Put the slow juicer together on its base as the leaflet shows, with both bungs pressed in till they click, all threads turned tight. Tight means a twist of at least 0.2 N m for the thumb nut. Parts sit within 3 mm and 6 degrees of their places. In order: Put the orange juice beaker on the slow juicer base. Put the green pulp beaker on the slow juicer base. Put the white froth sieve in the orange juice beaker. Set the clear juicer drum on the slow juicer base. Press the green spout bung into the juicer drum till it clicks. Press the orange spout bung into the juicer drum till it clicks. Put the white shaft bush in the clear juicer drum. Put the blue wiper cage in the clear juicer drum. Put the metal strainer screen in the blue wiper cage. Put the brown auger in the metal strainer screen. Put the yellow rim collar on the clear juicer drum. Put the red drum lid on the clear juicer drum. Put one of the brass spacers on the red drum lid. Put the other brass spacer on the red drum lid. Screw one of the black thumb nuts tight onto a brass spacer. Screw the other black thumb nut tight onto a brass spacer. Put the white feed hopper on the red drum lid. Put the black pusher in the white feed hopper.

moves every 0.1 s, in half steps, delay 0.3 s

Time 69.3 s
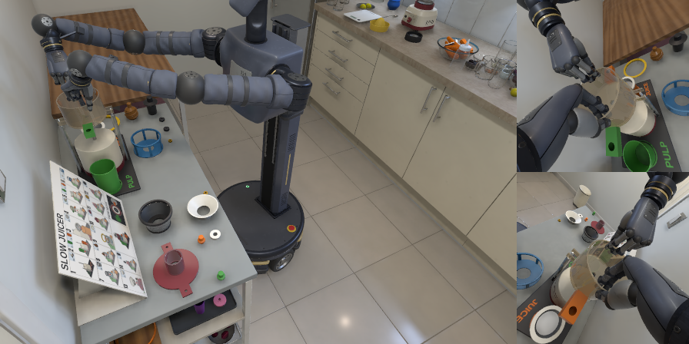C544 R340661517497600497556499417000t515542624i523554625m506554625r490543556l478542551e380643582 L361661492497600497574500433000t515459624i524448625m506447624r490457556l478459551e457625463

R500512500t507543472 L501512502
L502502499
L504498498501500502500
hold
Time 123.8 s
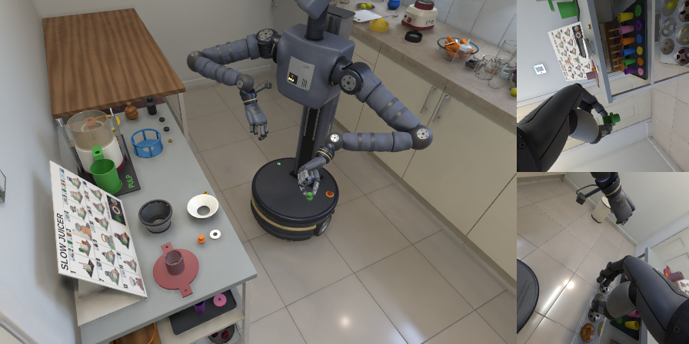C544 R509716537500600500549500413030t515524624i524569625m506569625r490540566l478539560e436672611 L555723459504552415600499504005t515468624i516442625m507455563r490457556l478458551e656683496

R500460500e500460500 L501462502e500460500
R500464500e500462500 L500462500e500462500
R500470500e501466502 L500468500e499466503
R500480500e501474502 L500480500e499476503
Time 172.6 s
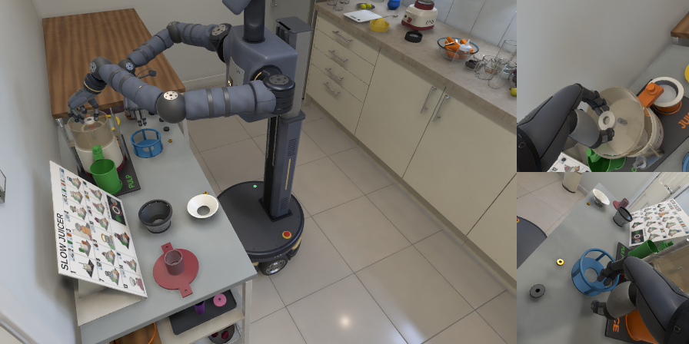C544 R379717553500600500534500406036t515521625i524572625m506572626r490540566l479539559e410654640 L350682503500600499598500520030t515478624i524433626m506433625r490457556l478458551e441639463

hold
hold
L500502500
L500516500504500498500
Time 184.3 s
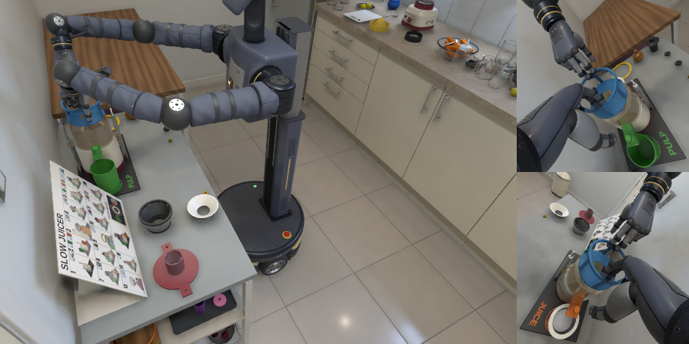C544 R342664523500600500535500406055t515512625i523582626m506582625r490540566l479539559e388636592 L362664485500600500556501417054t515488625i524419625m507418625r490460566l479461559e447636448

R497506508501500502500 Lm499509498
hold
hold
hold
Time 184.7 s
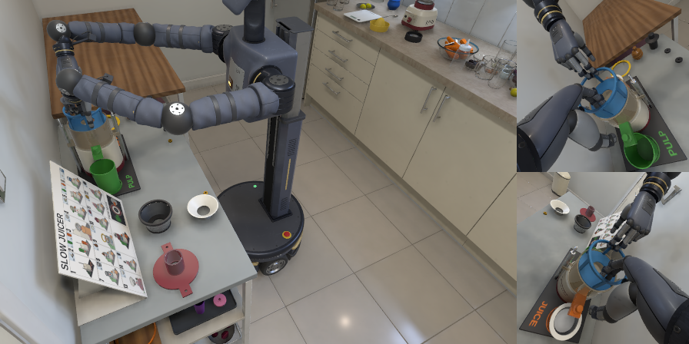C544 R341669523500600500535500406055t515512625i524581625m506582625r490540566l479539559e388638592 L361669485499600501556501417055t515488625i523418625m506418626r490460566l479461559e448638447

R497520508501502502500 L501522491498500501500
R497542508502502504500 L502546490499500503500i500507500
R497560508 L502562490
R496566506501502502500 L500566489m500509498
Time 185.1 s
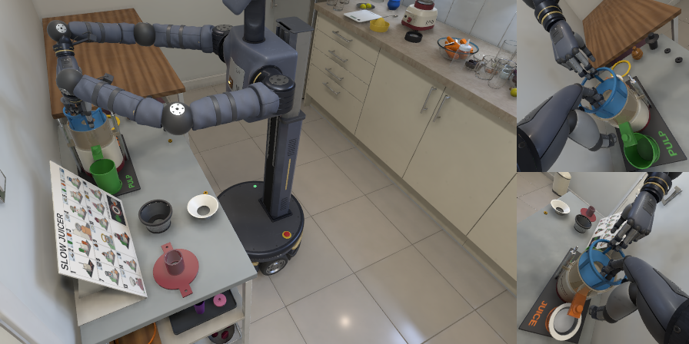C544 R341670523500600500536500407055t515512625i524581625m507582625r490540566l479539559e388639593 L361670485499600501556501417055t515488625i523418625m506418625r490460566l479461559e448639447

R497556508i499494500 L501556491
R498540510 L503542492
R497528508 L503530492
R497522508m499491499 L502524490m499509498
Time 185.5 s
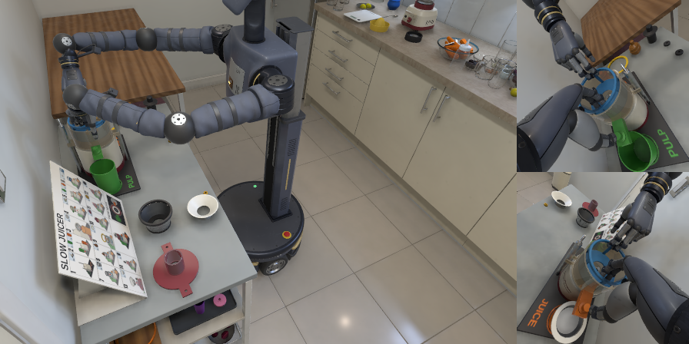C544 R341683523499600500535501406055t515512625i524581625m507582625r490540566l479539559e389646595 L361683485498600501556502417054t515488625i524418625m506418625r490460566l479461559e449647445

R497514508
L502506490
hold
hold
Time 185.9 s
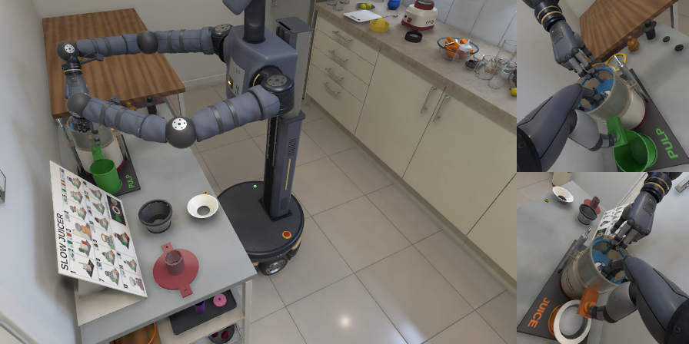C544 R342687523499600500535501406055t515512625i524582626m506582626r490540566l479539559e389648595 L361687485498600501556502417054t515488625i524419625m506418625r490460566l479461559e449649445

R498500505 L500502494i500506500
R499500503m500491498 L498500496
R498500501 L499500498
R500500500 L500500500m500507498
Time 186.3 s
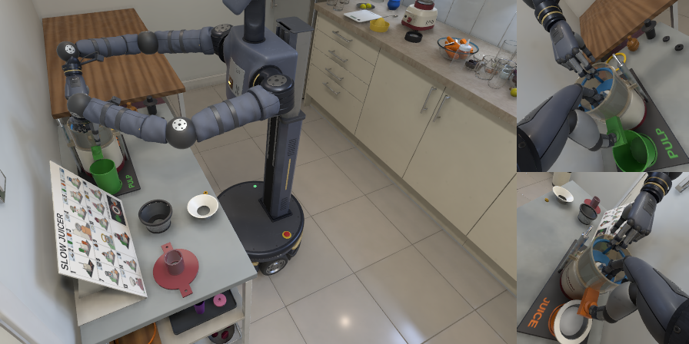C544 R342687523498600500535501406055t515512625i523581626m506582626r490540566l479539559e389648595 L361688485498600501556502417054t515488625i524419625m506419625r490460566l479461559e449649445

Ri500496499 Li500504499
Li500503500
Ri500498500m499495499 Li500502500m499504499
Ri500499500m499496499 Li500501500
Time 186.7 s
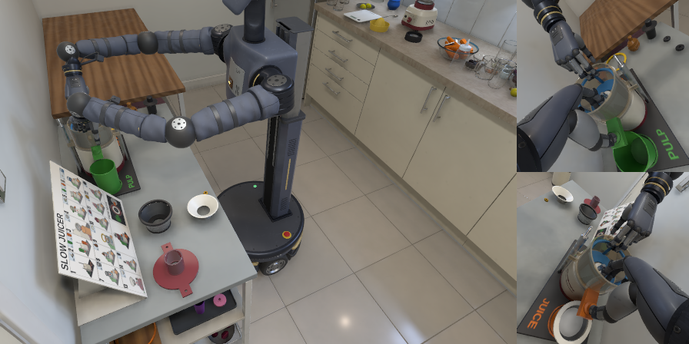C544 R342687523498600500535501406052t515512625i523579625m506579625r490540566l479539559e389648595 L361687486498600501556502417052t515488625i524421625m506421624r490460566l479461559e449649446

Lm499503500
R499498503i500499500m500497499 L499500498i500500499
R500498500i500499500m500497499 Lm500503500
R503498497i500501500m500498499 L499500503
R506500493e498492501 L497500508i500500501m500502500
R507500491i500502500m501499500 L496500512i500499501
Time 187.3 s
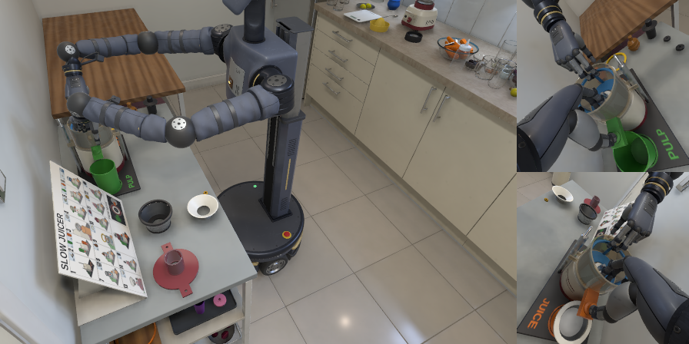C544 R342687523498600500535501406052t515512625i524579625m506579625r490540566l479539559e389648595 L361688486498600501556501417052t515488625i524420625m506420625r490460566l479461559e449649446

R507498491m501502501 L496496512i500498501m500498500
R505500491m500504501 L499482507m500496500e496482502
R503496497i500501500 L499466503i500499500
R502480499 L501452497
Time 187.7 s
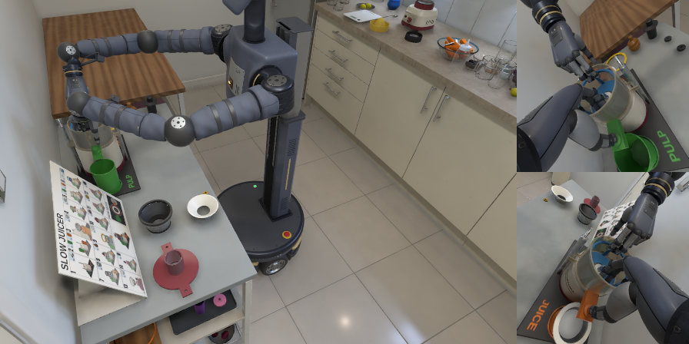C544 R343687521498600501535501406052t515512625i524581625m506578624r490540566l479539559e389647595 L360688487498600500556501417052t515488625i524420626m506422625r490460566l479461559e448649448

R500464500m500501500 L508450494
R503454497 L526458474
R511452489 L546474453
R531462470 L559492434
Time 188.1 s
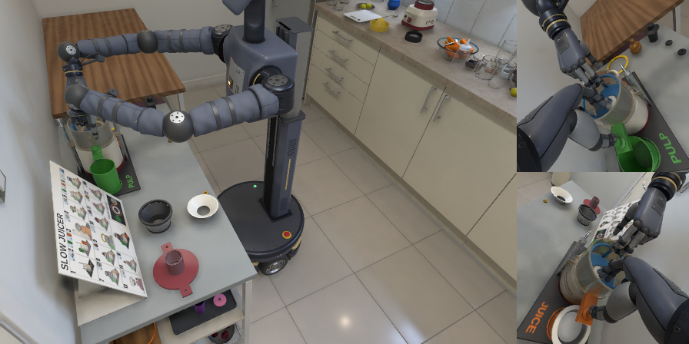C544 R343684521498600501535501406055t515512625i524582625m506581625r490540566l479539559e389646595 L360680488498600500556501417054t515488625i524418626m506418625r490460566l479461559e448643447

R553474450 L571510425e565518417
R568484435 L575524424e571524421
R577490425 L573534426e573528431
R582500421 L571544430e573526440
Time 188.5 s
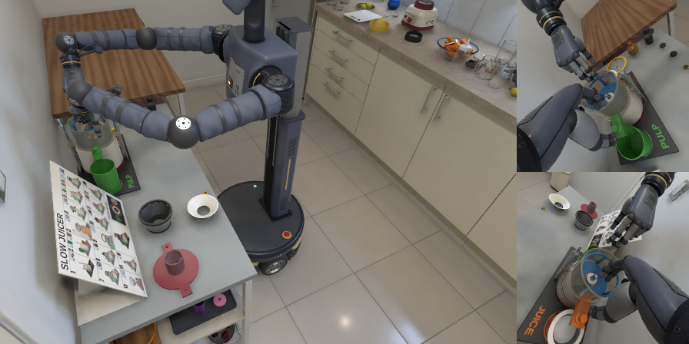C544 R348676516498600501535501406055t515512625i524582625m506582625r490540566l479539559e389643594 L371676477498600500556501417054t515488625i524418626m506418625r490460566l479461559e459645431

R582506421499500498500 L569548431e574528448
R578516422 L567552431e572528455
R576526423e500508459 L567554431499500498500
R575538426499502498500e501514456 L568554433
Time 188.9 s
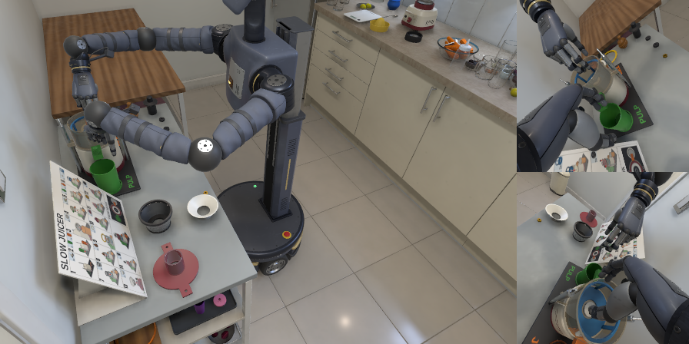C544 R365674500498600501535502406055t515512625i524582625m506582625r490540566l479539559e388643589 L387684461498600500556501417054t515488625i524418626m506418625r490460566l479461559e475652417

R572546427e504518457 L568554433501500497500
R568556429e506522452 L568554433
R564558430 L565550432
R565562432 L567550431499502498500
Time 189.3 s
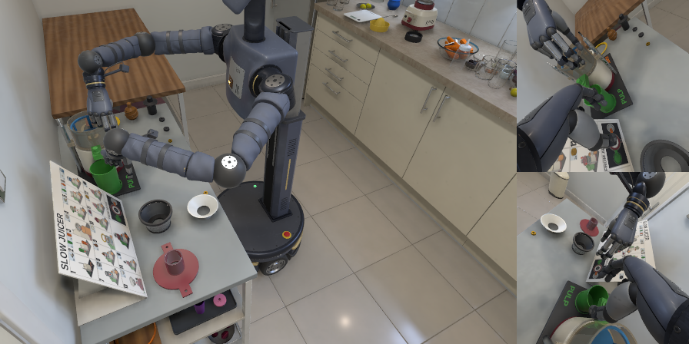C544 R382681483499600501534501406055t515512625i524582625m506582625r490540566l479539559e389646579 L402696446499600500556501417054t515488625i524418626m506418625r490460566l479461559e492657410

R563562433 L569548431
R563564433 L565546432
R561564432 L560542436
R558564437e528530441 L547530450
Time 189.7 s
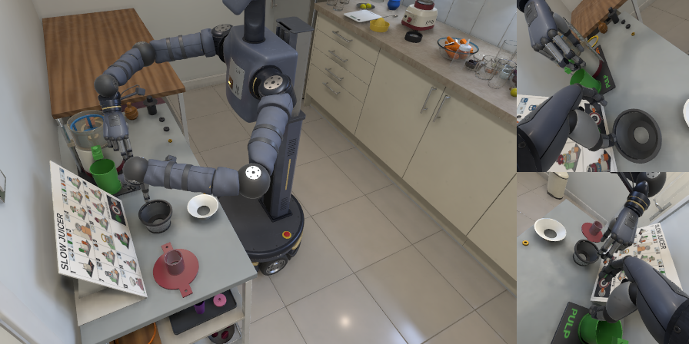C544 R396694468500600501534501406055t515512625i524582625m506582625r490540566l479539559e392652566 L417707431499600500556501417054t515488625i524418626m506418625r490460566l479461559e508659406

R553562444497500499500e528528447 L530518468
R537552459e523520460 L514510486
R521538476e516518476
R507518491 L501500502
